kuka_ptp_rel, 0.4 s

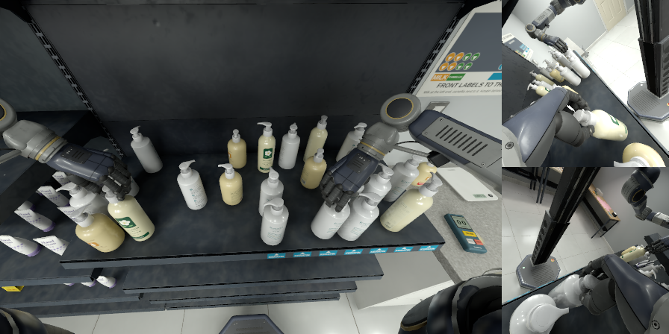R joints 65 95 -88 91 132 -97 -95, 374 -251 182, -1 1 -100, -57 82 2, 22, tips 8 31 122, 25 68 126, 4 66 125, -13 61 121, -27 63 109. L joints 73 83 -68 85 120 -104 -74, 402 324 214, 0 -2 -100, 8 100 -2, 23, tips 15 -29 124, 23 -69 125, 4 -66 125, -13 -61 121, -28 -63 109. Torso joints 833. Base. Camera 115 -3 595, 69 -4 -72, -5 -100 0

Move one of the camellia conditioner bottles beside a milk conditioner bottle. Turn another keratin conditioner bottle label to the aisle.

R: PTP_REL {A1 -0.11, A2 0.26, A3 0.25, A4 -0.17, A5 0.28, A6 -0.23, A7 0.16}
R: GRIP(6.5)
R: SET_thumb({thumb_x 3.4, thumb_y -1.5, thumb_z 1.7})
R: SET_index({index_x 0.4, index_y 0.7, index_z 0.9})
R: SET_middle({middle_x 0.4, middle_y 1.8, middle_z 0.6})
R: SET_ring({ring_x 0.4, ring_y -3.4, ring_z -0.9})
L: PTP_REL {A1 3.57, A2 3.71, A3 -4.54, A4 1.12, A5 5.11, A6 -0.85, A7 -7.40}
L: GRIP(8.3)
SET_torso({t1 -2.6})
